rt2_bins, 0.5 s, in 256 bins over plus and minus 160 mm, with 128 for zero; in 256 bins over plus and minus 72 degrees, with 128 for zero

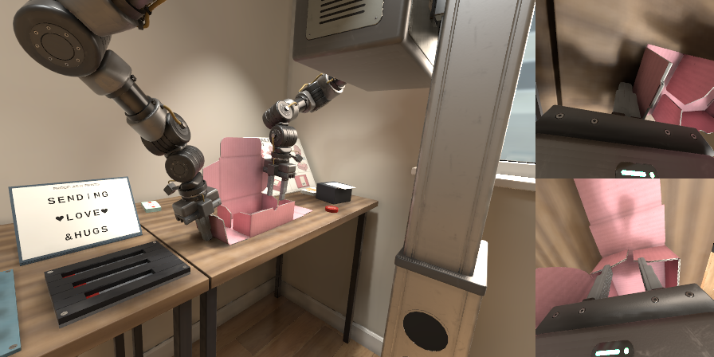R 398 -134 76, 9 0 -100, -100 0 -9, 46. L 384 169 14, 0 -29 -96, 2 -96 29, 0. Base. Camera -147 540 299, 65 -74 -19, -75 -66 5

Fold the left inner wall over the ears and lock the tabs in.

0 128 128 128 128 128 128 142 128 121 134 121 126 129 255 128 128 128
